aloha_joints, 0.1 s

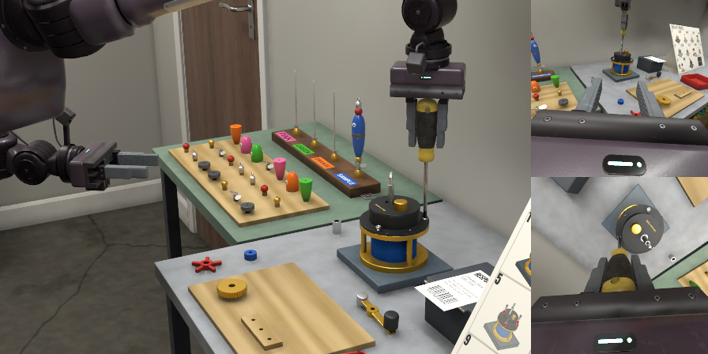R joints 117 56 -131 66 -79 21 72, 525 -498 229, 0 -1 -100, -43 90 -1, 33. L joints -28 30 -38 121 -13 11 1, 297 -77 159, 50 -87 1, -87 -50 0, 49. Torso joints 780. Base. Camera -629 -1207 693, 69 63 -36, 67 -75 -4
[-0.485, 0.531, -0.657, 2.104, -0.232, 0.186, 0.025, 0.45, 2.046, 0.973, -2.295, 1.153, -1.380, 0.359, 1.250, 0.30, 0.780, 0.000, 0.000, 0.000]

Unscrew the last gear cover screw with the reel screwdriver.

[-0.484, 0.531, -0.657, 2.106, -0.232, 0.183, 0.026, 0.45, 2.089, 0.952, -2.398, 1.168, -1.322, 0.425, 0.770, 0.00, 0.780, 0.000, 0.000, 0.000]
